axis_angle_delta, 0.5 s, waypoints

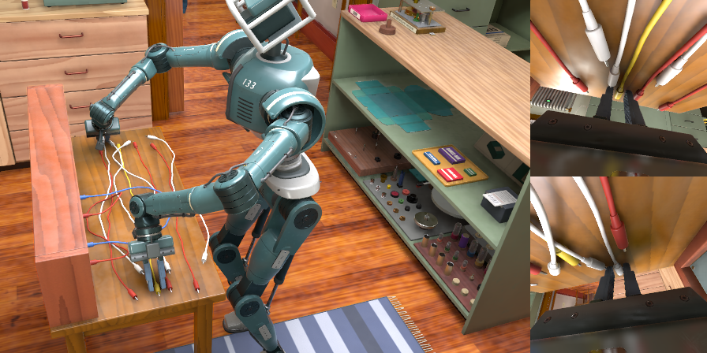R 499 -375 886, -1 -58 -81, 100 -2 0, 17. L 457 369 886, 0 58 -82, -100 0 0, 20. Base. Camera 618 1392 1979, -32 -75 -58, -94 35 7

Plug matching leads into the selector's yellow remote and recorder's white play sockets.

right position: 0.1 0.3 -0.2; rotation: 0.63 0.35 0.69 0.7; gripper: 0.0
left position: 0.0 0.0 -0.2; gripper: 0.0
base: 0.0 0.0 0.0
